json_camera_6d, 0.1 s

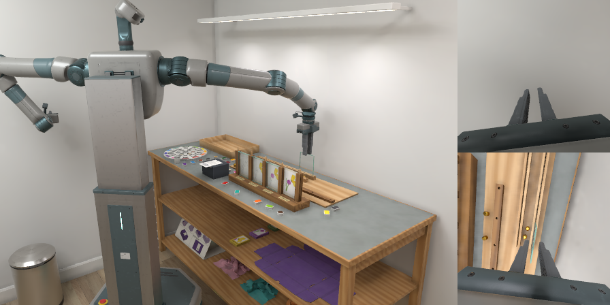R 427 0 2080, 2 96 29, 80 -19 57, 26. L -1047 -226 2201, -36 -31 88, 93 -12 34, 22. Base. Camera 774, -2 -96 -30
{"right": {"position": [0.427, 0.000, 2.080], "rotation": [-0.599, -0.223, 0.769, 0.801, -0.193, 0.567], "gripper": 0.026}, "left": {"position": [-1.047, -0.226, 2.201], "rotation": [0.000, -0.945, -0.327, 0.934, -0.117, 0.338], "gripper": 0.022}, "base": [0.000, 0.000, 0.000]}

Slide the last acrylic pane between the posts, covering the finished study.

{"right": {"position": [0.427, 0.001, 2.080], "rotation": [-0.599, -0.223, 0.769, 0.801, -0.193, 0.567], "gripper": 0.000}, "left": {"position": [-1.047, -0.225, 2.201], "rotation": [-0.002, -0.945, -0.328, 0.934, -0.119, 0.338], "gripper": 0.022}, "base": [0.000, 0.000, 0.000]}
